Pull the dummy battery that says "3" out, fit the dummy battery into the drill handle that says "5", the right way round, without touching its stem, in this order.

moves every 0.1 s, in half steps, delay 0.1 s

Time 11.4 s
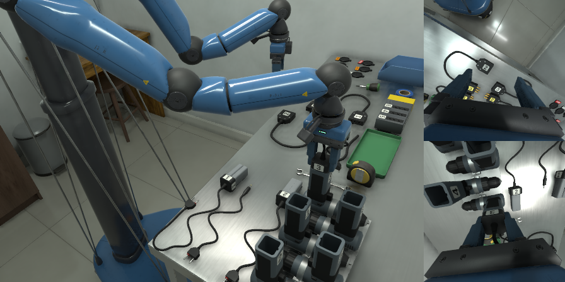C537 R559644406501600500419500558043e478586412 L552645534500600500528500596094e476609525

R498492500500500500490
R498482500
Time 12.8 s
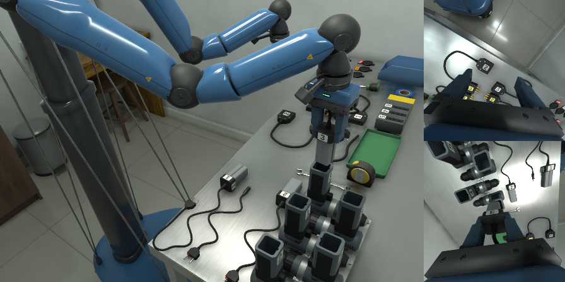C537 R558620402502600500431501572043e481583410 L552645534500600500528500596094e476609525

R492496459502566498500
R493498453502574500500
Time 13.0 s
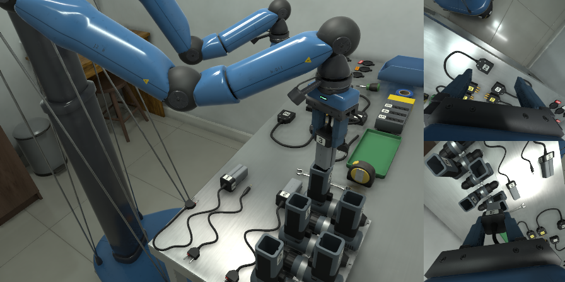C537 R557619398503600500449501586043e480584408 L552645534500600500528500596094e476609525

R493500451502580500500
R492500449502582498500
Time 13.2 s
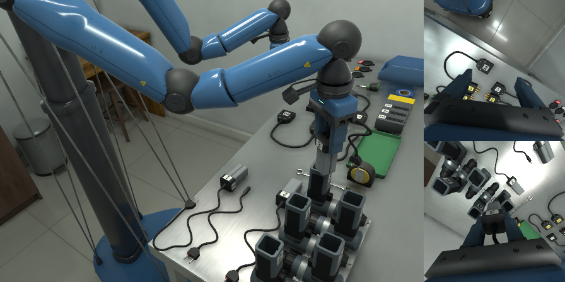C537 R556619393503600500477500597043e479584406 L551645534500600500528500596094e476609525

R492500449502582498500
R492500449504582499500
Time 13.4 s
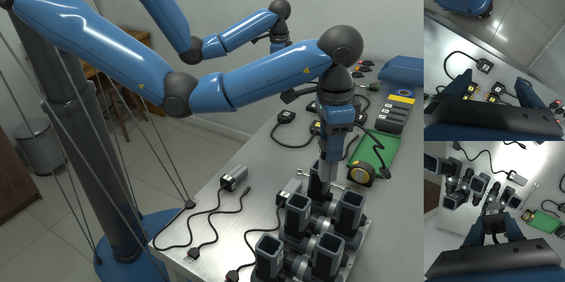C537 R556620387504600500509500600043e479585403 L552645534500600500528500596094e476609525

R490498449504582499500
R490498449504584499500
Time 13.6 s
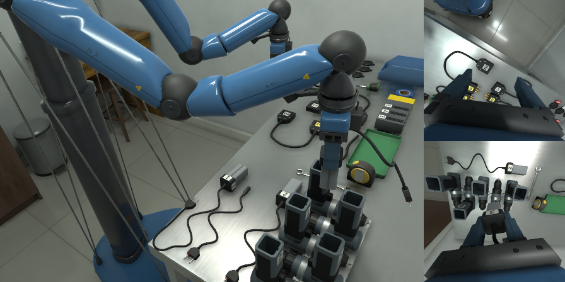C537 R555620381504600500540498592043e478584400 L552645534500600500528500596094e476609525

R492498449502584500500
R492498449502582500500
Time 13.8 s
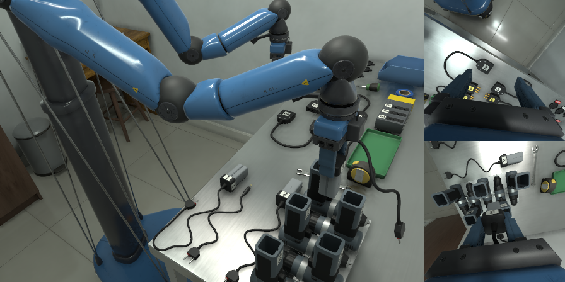C537 R554620377504600500561497579043e478584398 L552645534500600500528500596094e476609525

R491500451502582500500
R490500449502582500500
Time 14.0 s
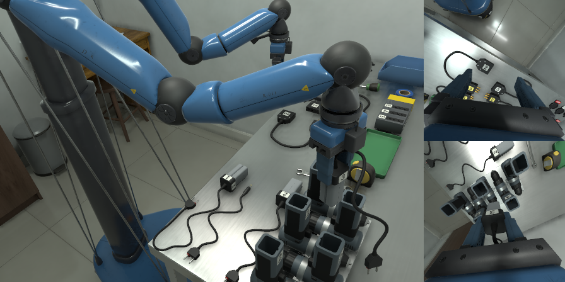C537 R553620370504600500587497549043e477583395 L552645534500600500528500596094e476609525

R490498449504582499500
R491498451504582501500
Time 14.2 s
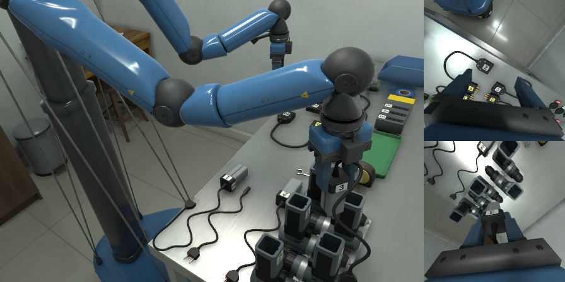C537 R551620364504600500598496519043e477583392 L552645534500600500528500596094e476609525

R493500453502578502500
R493500456500570502500
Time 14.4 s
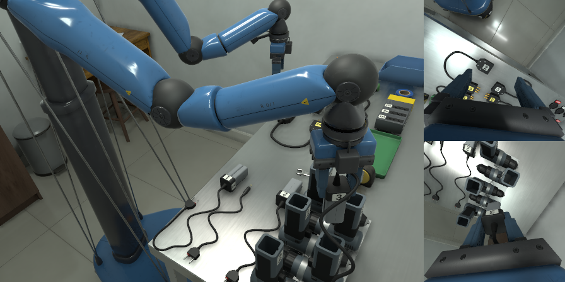C537 R550620359503600500599497488043e477581389 L552645534500600500528500596094e476609525

R493506465502558502500
R494512473502548502500
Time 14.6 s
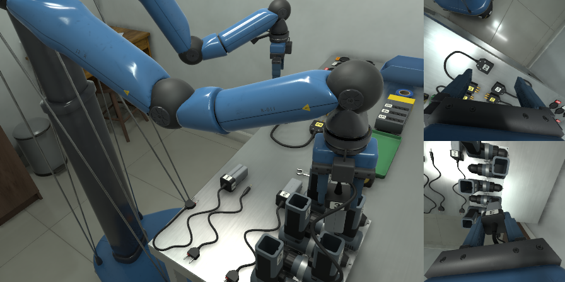C537 R550620354502600500593498463043e477580387 L552645534500600500528500596094e476609525

R495514479500534502500
R496516486500522502500
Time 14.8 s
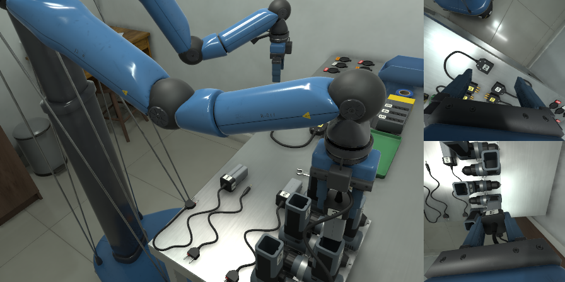C537 R549622351502600501585499448043e477579385 L552645534500600500528500596094e476609525

R497512494500512500500
hold
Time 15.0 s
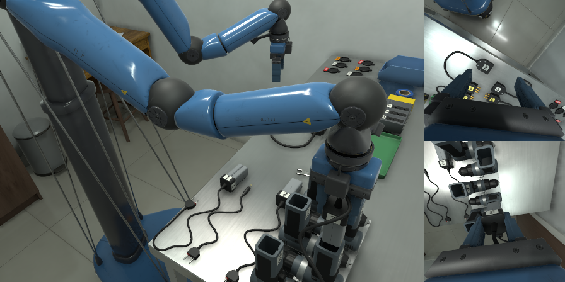C537 R549624350501600501582500442043e477578384 L552645534500600500528500596094e476609525

R500500500
R500500500500500502500
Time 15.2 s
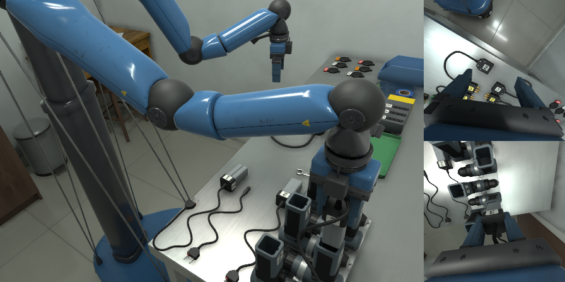C537 R549624350502600501581499442043e477579384 L552645534500600500528500596094e476609525

hold
hold
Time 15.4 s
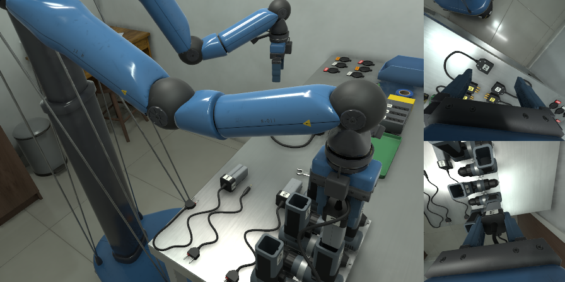C537 R549624350501600501581500442043e477578384 L552645534500600500528500596094e476609525

R498498500
hold
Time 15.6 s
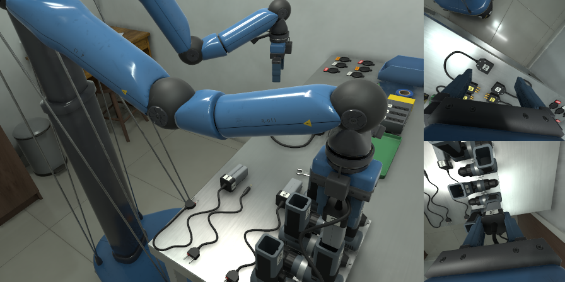C537 R549624350501600501581500442043e477578384 L552645534500600500528500596094e476609525

hold
hold
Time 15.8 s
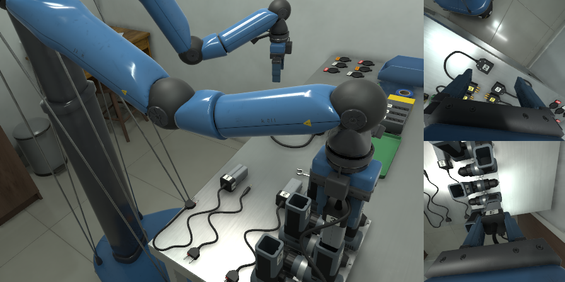C537 R549624350501600501581500442043e477578384 L552645534500600500528500596094e476609525

hold
hold
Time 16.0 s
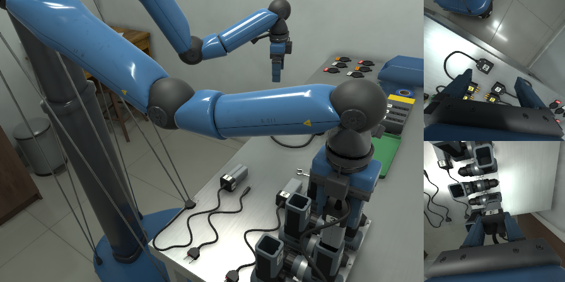C537 R549624350501600501581500442043e477578384 L552645534500600500528500596094e476609525

hold
R496502503498502502500
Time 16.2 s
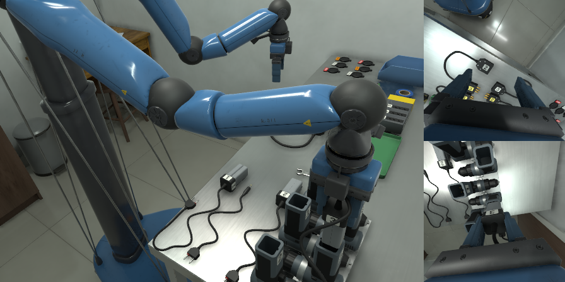C537 R549624350501600501581500442043e477578384 L552645534500600500528500596094e476609525

R494506503497502505500
R496510503
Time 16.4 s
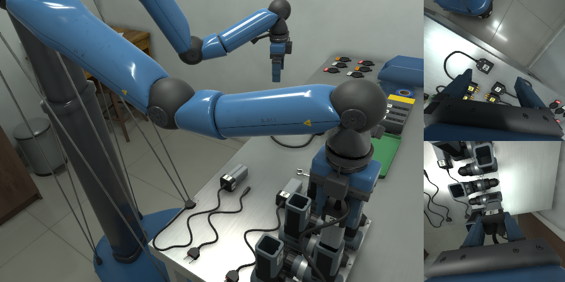C537 R548625350500600500581501441043e477578384 L552645534500600500528500596094e476609525

R500512500
R500516500
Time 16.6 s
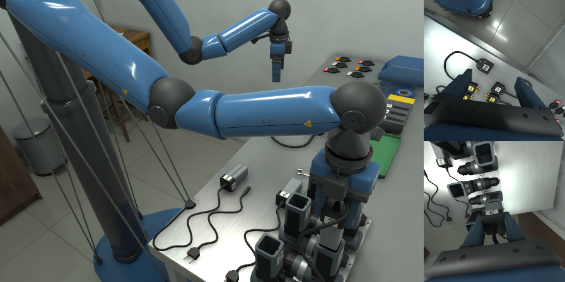C537 R548626350499600500581501441043e477579385 L552645534500600500528500596094e476609525

R500518500
hold
